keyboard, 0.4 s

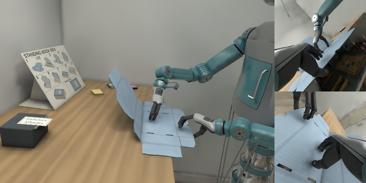R 116 421 907, -18 98 2, -19 -1 -98, 46, tips 15 16 124, 21 76 125, 4 77 126. L 255 431 794, -51 79 33, 66 61 -43, 47, tips 15 -16 124, 21 -77 125, 4 -77 125. Base. Camera 439, 3 32 95, 100 -8 0

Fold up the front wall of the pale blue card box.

R> a1 f5 L> a11 r38
